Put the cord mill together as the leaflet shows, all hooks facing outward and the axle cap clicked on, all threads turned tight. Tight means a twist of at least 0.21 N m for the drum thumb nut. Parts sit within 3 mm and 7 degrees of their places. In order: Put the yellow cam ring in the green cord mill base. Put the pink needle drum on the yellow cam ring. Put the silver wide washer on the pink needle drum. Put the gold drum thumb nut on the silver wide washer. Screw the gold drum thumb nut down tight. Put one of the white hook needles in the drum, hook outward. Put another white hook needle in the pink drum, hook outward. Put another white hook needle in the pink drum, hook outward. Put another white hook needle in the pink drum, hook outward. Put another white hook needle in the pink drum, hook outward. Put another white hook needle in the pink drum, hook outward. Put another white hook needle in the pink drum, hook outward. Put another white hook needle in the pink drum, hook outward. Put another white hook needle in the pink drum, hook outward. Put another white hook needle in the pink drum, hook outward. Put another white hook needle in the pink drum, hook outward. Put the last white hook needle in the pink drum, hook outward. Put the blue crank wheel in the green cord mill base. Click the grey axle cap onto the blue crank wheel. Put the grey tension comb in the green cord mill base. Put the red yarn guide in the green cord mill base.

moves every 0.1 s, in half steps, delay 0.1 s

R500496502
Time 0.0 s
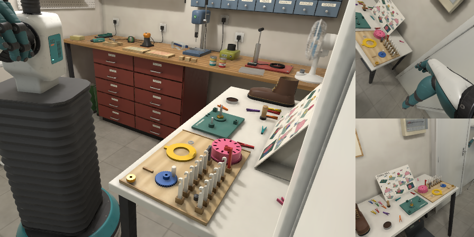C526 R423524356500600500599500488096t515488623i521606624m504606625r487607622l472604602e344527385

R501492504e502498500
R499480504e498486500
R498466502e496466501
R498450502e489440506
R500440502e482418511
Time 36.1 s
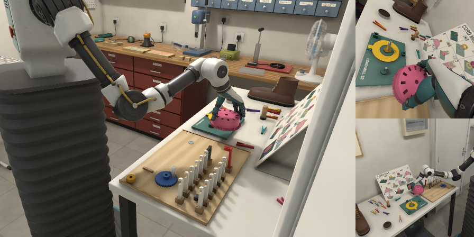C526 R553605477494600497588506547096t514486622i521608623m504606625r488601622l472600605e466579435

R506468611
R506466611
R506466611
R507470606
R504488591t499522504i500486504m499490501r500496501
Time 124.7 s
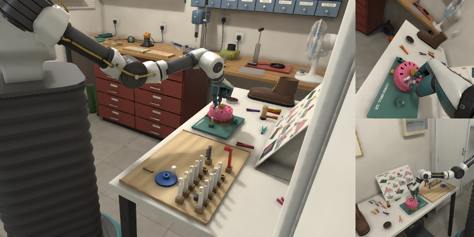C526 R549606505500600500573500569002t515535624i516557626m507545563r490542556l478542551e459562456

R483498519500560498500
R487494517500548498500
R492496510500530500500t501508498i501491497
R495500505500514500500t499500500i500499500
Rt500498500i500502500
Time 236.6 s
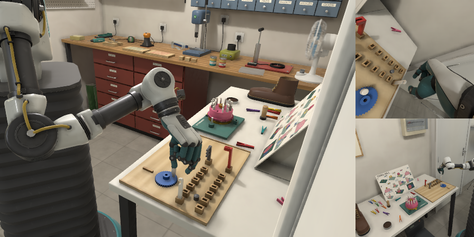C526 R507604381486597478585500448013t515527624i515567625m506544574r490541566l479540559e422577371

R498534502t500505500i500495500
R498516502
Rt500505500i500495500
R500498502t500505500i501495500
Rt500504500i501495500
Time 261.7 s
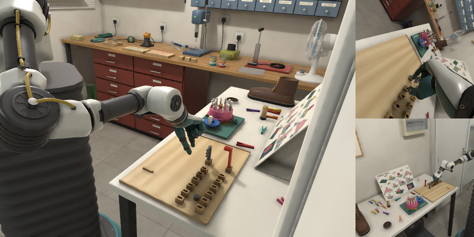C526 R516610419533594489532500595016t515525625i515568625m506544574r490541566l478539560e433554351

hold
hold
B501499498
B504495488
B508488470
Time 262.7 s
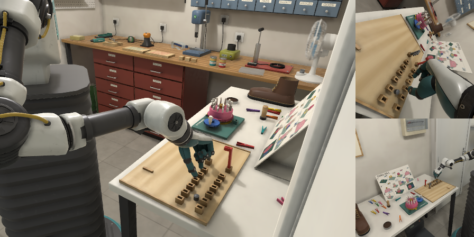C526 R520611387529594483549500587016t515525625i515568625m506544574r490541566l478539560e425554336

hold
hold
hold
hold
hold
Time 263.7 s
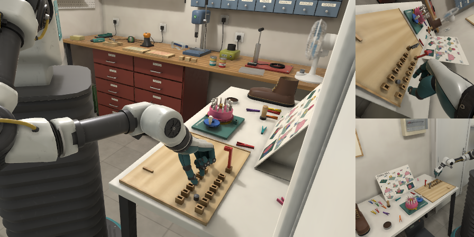C526 R519610384529594482551500586016t515525625i515568625m506544574r490541566l478539560e424555335

hold
R500508502
R500522502
R500542502
R500556502
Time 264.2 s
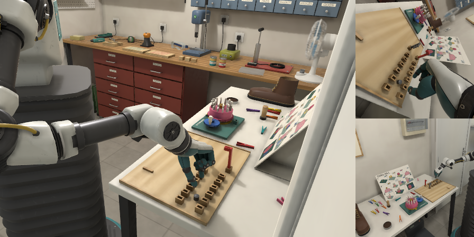C526 R519614384529594482551500586016t515525625i515568625m506544574r490541566l478539560e422560338

R501560504
R499554504
R498540502
R498526500t500507500i500495500
R500512502
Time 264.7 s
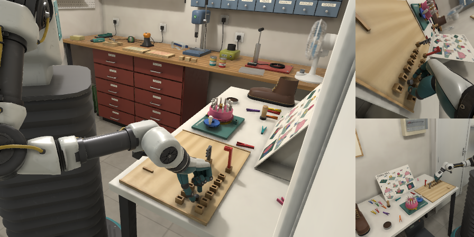C526 R519627384529594482551500586014t515526625i515567626m506544574r490541566l478539560e419571348

R500504502t500507500i500495500
Rt500506500i500494500
Rt500505500i500495500
Rt500505500
Rt501505498i501495498r500500499
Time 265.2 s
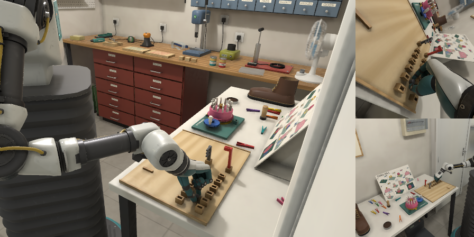C526 R519627384530594482551500586004t515534625i515562626m506543574r490541566l478539560e419572348

Rt501509497i501491497m500500497r500500497l501500498
Rt501512495i502488495
Ri502489496m500500497r500500497l501500497
R500492502t501513496i502488496m500500497r500500497l501500497
R500480502m500500497
R500458502m500500497r499500497l500500498
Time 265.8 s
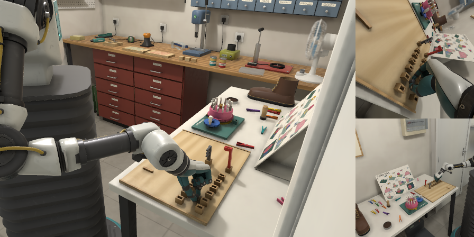C526 R519627384530594482551500586002t515535624i516560625m506544570r491541562l479539556e419571347

R499436504m500500497r499500497l500500498
R501432528500492500500
R506448570500480500500t502512496m500500497r500501497l500501498
R510468604500470500500
R513480620500464502500m500500497r500501498l500501498
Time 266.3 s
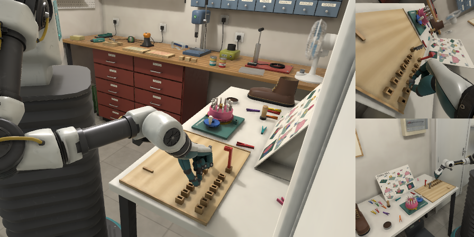C526 R520614392531594485544500590002t515535624i516561625m506544566r490541558l479540553e424572350

R514484622498462502500
R513484620500462500500
R515484619500462500500m500501499r500501499l500501499
R516484615500464500500
R521484616500466502500
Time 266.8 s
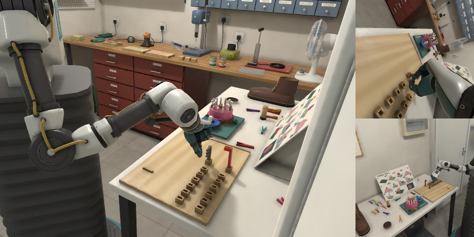C526 R524611422534594495513501599003t515535624i516561625m507545563r490542556l478541551e435587385

R523484616500470502500
R527484615500470500500
R529486617500472500500
R531486614500472500500
R533486614500474500500
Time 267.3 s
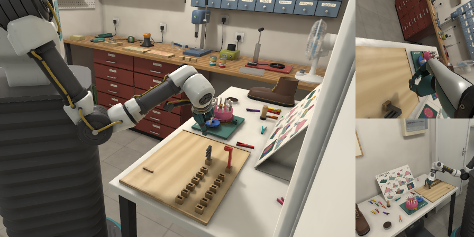C526 R530608451533594504486501599003t515535624i516561625m507545563r490542556l478541551e448583416

R532486612500474500500
R533486614500474500500
R530484610500474498500
R530484610502474498500
R528496599502476498500
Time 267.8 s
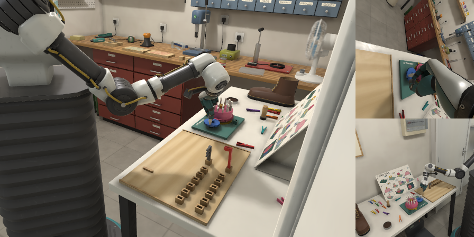C526 R539605479531594511464501593003t515535624i516561625m507545563r490542556l478541551e462567435

R522520575500482500500
R512536545500490500500
R504538520
R499526504
R496512499
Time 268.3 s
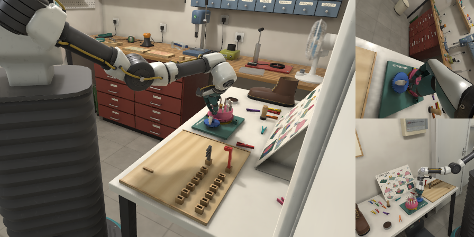C526 R543612493530594515454501589003t515535624i516561625m507545563r490542556l478541551e469556440

hold
hold
hold
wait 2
R496496501
R494496501
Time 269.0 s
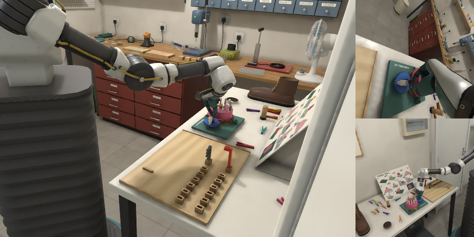C526 R543613492530594515454500589003t515535624i516561625m507545563r490542556l478541551e469556440

hold
R496496501500498500500
hold
hold
R498498498
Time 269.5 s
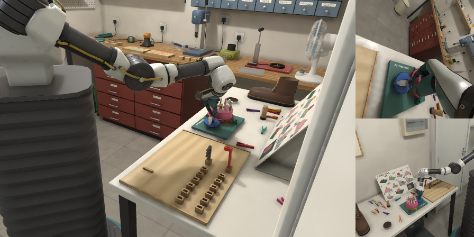C526 R543613492530594516453500588003t515535624i516561625m507545563r490542556l478541551e469556440

R497500496502500500500
R497504496
R497508496
R498506500
R498504500
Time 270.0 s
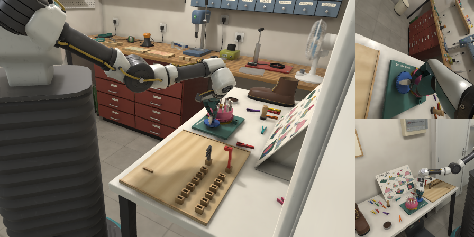C526 R543614492530594516453499588003t515535624i516561625m507545563r490542556l478541551e469556439

R496502501
hold
hold
hold
R498492500
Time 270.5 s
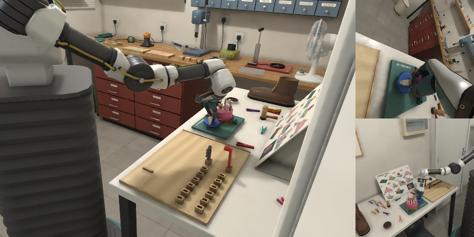C526 R543615492530594516453499588003t515535624i516561625m507545563r490542556l478541551e469557439

R498488500t500511496r500501499
R498484500
R496484501
R496488503
hold
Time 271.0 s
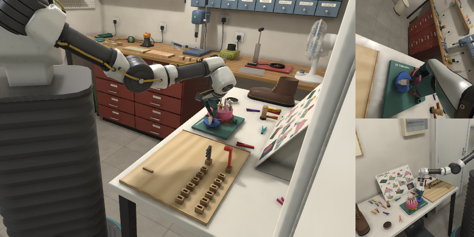C526 R543613492530594516453499588003t514535624i516561625m507545563r490543555l478542551e469557439

hold
hold
hold
R495496497501500506500
R493496495502500510500
R495500495501500508500t502512497
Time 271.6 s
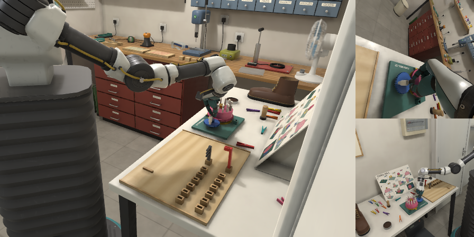C526 R543612491527595517453497588003t514535624i516561625m507545563r490543555l478542551e470556439

R496506499
R498508500
R496506503
hold
R496502501
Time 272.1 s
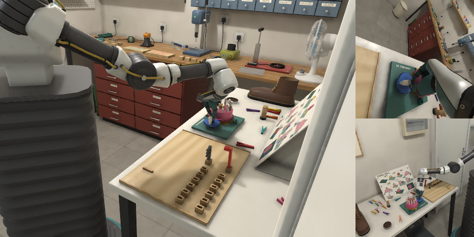C526 R543614491526595517453496588003t515535624i516560625m507545563r490543555l478542551e471554438

hold
hold
R496496501
R496490501
R496486501
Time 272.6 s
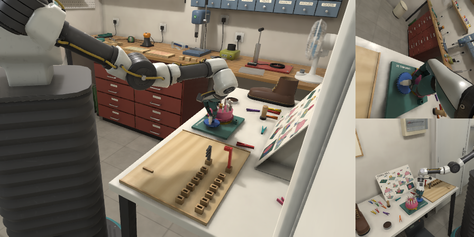C526 R543614491525595517453496588003t515535624i516560625m507545563r490543555l478542551e471555438

R496484503
hold
hold
R498496500
hold
hold
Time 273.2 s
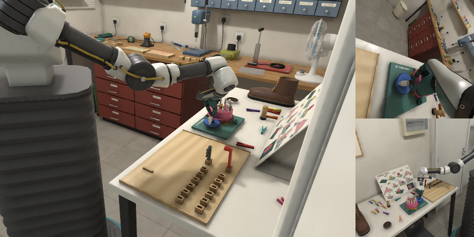C526 R542612491525595517453496588003t515535624i516560625m507545563r490543555l478542551e471555439

hold
R498498502496500503500
R498502502494500503500
R498504502
R496506501
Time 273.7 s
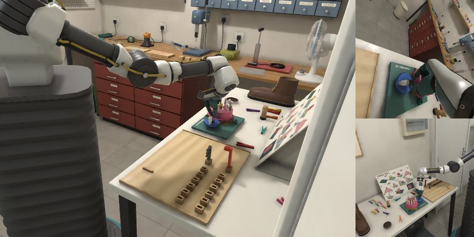C526 R543613491524596515453498588003t515535624i516560625m507545563r490543555l478542551e472552439

R498504500
R498502500
R498500500
hold
hold
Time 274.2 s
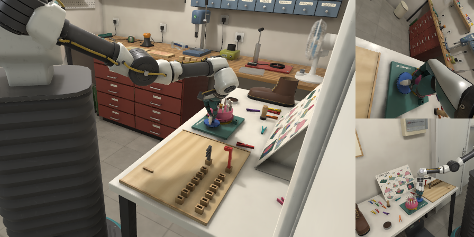C526 R543614491524596515453498588003t515535624i516560625m507545563r490543555l478542551e473551439

R496494501
R496490501498500500500
R496486501
R496484503t503512496
R496488501
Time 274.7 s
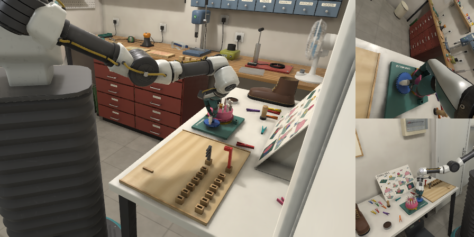C526 R543612491524596514453498588003t515535624i516560625m507545563r490543555l478542551e472552440

hold
hold
hold
R499500504501508496500
R499502506501514494500
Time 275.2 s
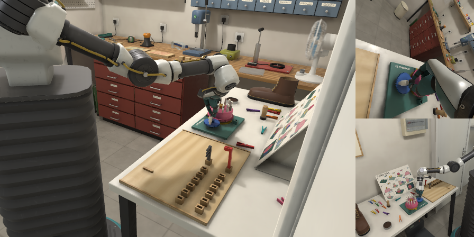C526 R543612491525596514455499589003t516535624i516561625m507545563r490543555l478542551e471553440

R497508507501512496500
R499508504
R496510503
R498506500t500512496
R498502500
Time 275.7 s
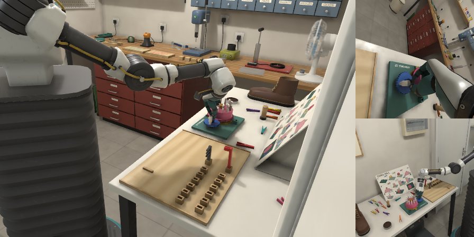C526 R543615492527595513459499591003t516535624i516561625m507545563r490543555l478542551e469556440

hold
hold
R496498501500500498500t501515495i503485495r499500501
R496500501499500496500t502524490i504476490m500500501l501500501
R496506501499500496500t503530487i505470486
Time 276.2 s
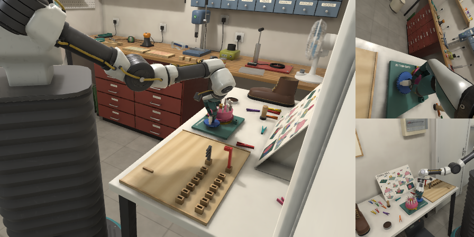C526 R543615492528595513459499591002t515536624i518560626m507545563r490543556l478542551e469556440

R496510501i503470485
R496512501t507529487i501470485m500500499l500500499
R500514502i503471486r500500499
Rt509530486
hold
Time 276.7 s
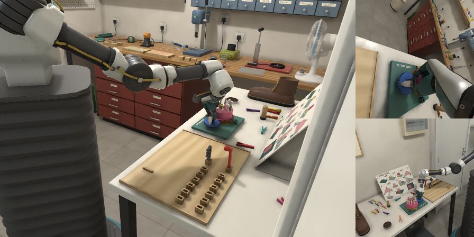C526 R543617492529595513459500591002t513536624i516559625m507545563r490543556l478542551e469556440

R498504500
R498498500
R498492502
R498486502
hold
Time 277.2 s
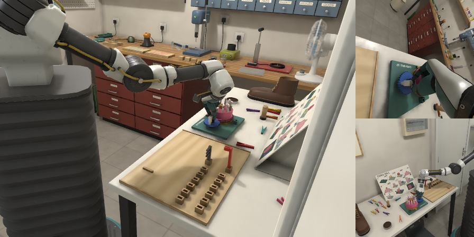C526 R543616492529595513459500591002t514535624i516560625m507545563r490543556l478541551e468557440

hold
hold
R498492500t504524491i504478491
R498496500t501508498i501492498
Rt500499500i500501500
